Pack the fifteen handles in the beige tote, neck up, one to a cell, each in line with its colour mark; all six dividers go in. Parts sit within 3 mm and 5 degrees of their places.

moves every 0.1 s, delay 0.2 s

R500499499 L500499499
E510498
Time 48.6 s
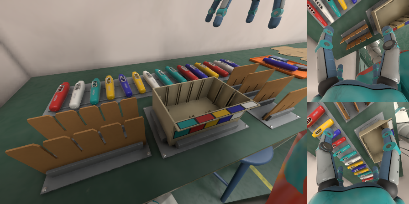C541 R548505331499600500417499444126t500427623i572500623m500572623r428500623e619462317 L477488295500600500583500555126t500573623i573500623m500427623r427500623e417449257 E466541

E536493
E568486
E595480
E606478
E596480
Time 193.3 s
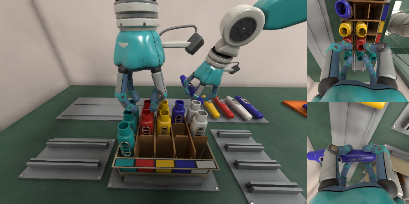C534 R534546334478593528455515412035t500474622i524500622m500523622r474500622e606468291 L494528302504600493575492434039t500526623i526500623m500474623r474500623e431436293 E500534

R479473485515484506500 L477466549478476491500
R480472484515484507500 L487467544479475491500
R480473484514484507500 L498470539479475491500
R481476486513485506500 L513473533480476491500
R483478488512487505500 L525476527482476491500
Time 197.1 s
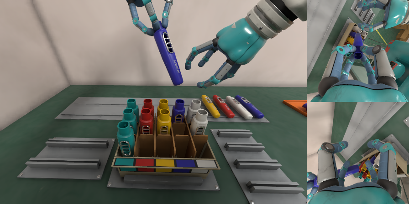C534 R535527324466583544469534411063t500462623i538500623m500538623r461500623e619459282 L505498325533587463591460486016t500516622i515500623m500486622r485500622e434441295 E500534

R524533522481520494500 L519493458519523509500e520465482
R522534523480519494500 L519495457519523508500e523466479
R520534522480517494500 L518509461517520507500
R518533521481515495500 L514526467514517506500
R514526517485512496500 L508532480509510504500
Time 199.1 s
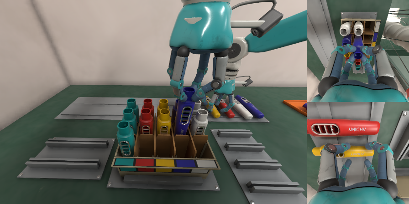C534 R562568343498600500428498431051t500468623i531500623m500533623r468500623e602480292 L516528296501600500570500429016t500516622i515500623m500486622r485500622e456434288 E500534

Rt500499500i495500500m500496500r499500500 L500511499i477501486r522501487
Ri495500500m500496500r499500500 Li477501486r522501487
Ri495500500m500496501 Li477501486r522501487
Rt500504499i495500498m500496499r507500498 Li477501486r522501487
Rt500512497i486500494m500487495r517500495 Li477501486r522501487
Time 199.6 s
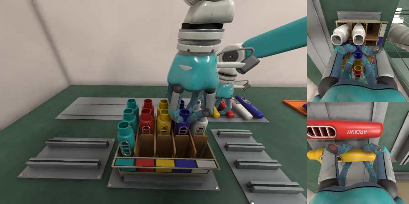C534 R562570343498600500428498431044t500470623i525500624m500528623r469500623e601482292 L517539296501600500570500429016t500516622i515500623m500486622r485500622e459441290 E500534

Rt500517493i477500488m500478489r525500489 Li477501486r522501487
Rt500517493i476500487m500477489r524500489 Lt500488494i482501490m500517491r517501491
Lt500496498i493500497m500506497r506500497
Ri478500489 L499501499t500501500i501500500m500499500r499500500
R499492499t500514494 Lt500502500i502500500m500498500r498500500
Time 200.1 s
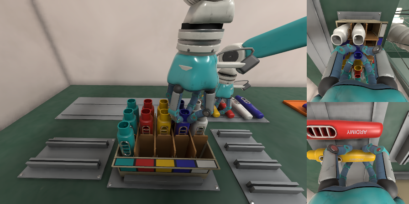C534 R562570343498600500428498431037t500474622i522500622m500525622r474500622e601482292 L517539296501600500570500429016t500516622i515500623m500486623r485500622e459441290 E500534

R498483499501499501500 Lt500503500i503500500m500497500r497500500
R493474496504496502500 L500499499t500504500i504500500m500496500r496500500
R486470492507492503500 L500494499t500509500i511500500m500488500r489500500
R477468488511488504500 L499480502498498499500t500507500i509500500r488500501
R471470485514484506500 L496466508496495498500m500492501r492500501
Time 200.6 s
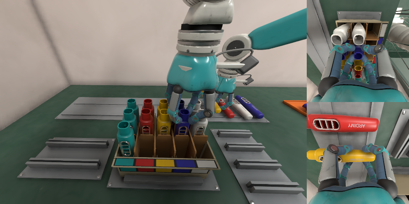C534 R560563342496600504431500428037t500474622i522500622m500525622r474500622e604478291 L517539296501600500570500429025t500520623i519500623m500482622r482500622e459441290 E500534

R469472484515483507500 L489462521489488496500m500497501r497500501
R470473485515483507500e510484494 L483464534482481493500
R469474486515483506500 L480468540479477492500r501500500
R469473485515483506500 L480470540478476492500
R470473484515483507500t500515494i478501489m501479491r523501490 L481471538479476491500
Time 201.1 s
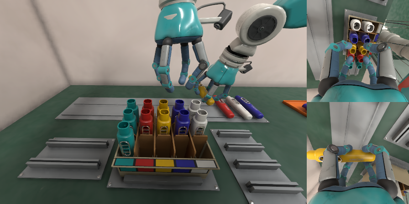C534 R542546333478593528457517411037t500474622i522500622m500525622r474500622e612466287 L511521309513597478585478452040t500526623i527500623m500473623r473500623e441443295 E500534

R471473485515483507500 L481471537480475490500
R470474485515483507500 L480471537480475490500
R470474485515483506500 L481473535481477491500
R473475485513485506500 L486478528486482493500
R475477487512487506500i478501490m501479491r523501490 L490484519490487495500
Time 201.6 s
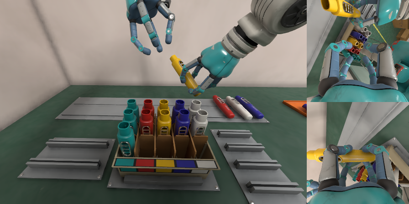C534 R527533326458580542480536409037t500474622i522500622m500525622r474500622e615465286 L502506328542580458589455502040t500526623i527500623m500473623r473500623e431451298 E500534

R481483490509490504500i478501490m501479491r523501490 L495491509495493497500
R487488493506493503500i478501490m501479491r523501490
R493493496504496502500i478501489m501479490r523502489
R498497498i478502489m501479491r523502490
Ri478502489m502479490r523502489
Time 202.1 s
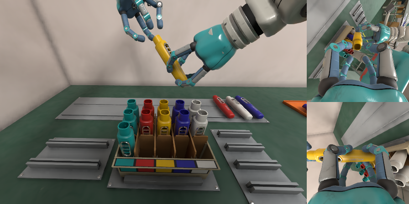C534 R516524321443569545494551414037t500474622i522500622m500525622r474500622e615466286 L499501335554572456584451523040t500526623i527500623m500473623r473500623e430456299 E500534

Ri478502489m502479490r523502489
Ri478502489m502479490r523502489
Ri478502489m502479491r523502490 L502500498t500496501i495500500m500506500r505500500
Ri478502489m502479491r523502490 L505504496501500501500
Ri478502489m502479490r523502489 L508508495t500496500m500506500r505500500
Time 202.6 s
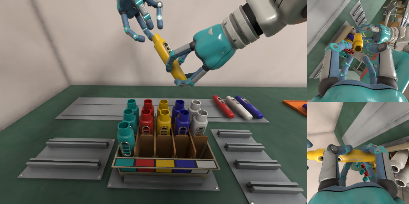C534 R516523321443568545494552415037t500474622i522500622m500525622r474500622e614466286 L499501335554572456584451522040t500526623i527500623m500473623r473500623e430456299 E500534

Ri478502489m502479490r523502489 L508509494501499500500t500494500i495500500m500506500r505500500
Ri478502489m502479490r523502489 L506507494t500494500i495500500m500506500r505500500
Ri478502489m502479491r523502489 L502502497501500500500t500495500i495500500m500506500r505500500
Ri478502489m502480491r523502489 L501499499t500494500i495500500m500506500r505500500
Ri478502489m502480491r523502489 Lt500500499i495500500m500506500r505500500
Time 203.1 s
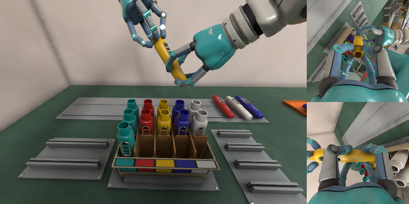C534 R516523321443568545494552414037t500474622i522500622m500525622r474500622e615466286 L502505333554573457584451522022t500518624i519500623m500483624r481500623e430457299 E500534

Ri478502489m502480491r523502489 Li495500500m500502499r505500500
R500498500500500500500i478503489m502480491r523503489 Lt500501499i500500499r506500500
Ri478503489m502480491r523503489 Lt500491497i491500496m500511495r509500496
R500498499i478503489m503480491r523503489 Lt500485494i482500490m500519490r517500490
Rt500508497i489501495m501489496r512501495 Li481500490m500519490r517500489
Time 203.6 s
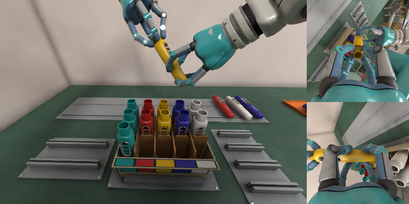C534 R516524321443569545494551414037t500474622i522500622m500525622r474500622e614466286 L502505333553573458584451522017t500517623i517500623m500486623r486500624e430457299 E500534

R499498499t500501500i499500500m500499500r501500500 L499498499
Rt500499500i501500500m500501500r499500500
R500498500t500498500i502500500m500502500r498500500
R502497499t500497500i503500500m500503500r497500500
R504494496t500492500i512500500m500508500r492500500
R511491493499502499500t500488500i516500500m500512500r489500500 L499495498501502501500
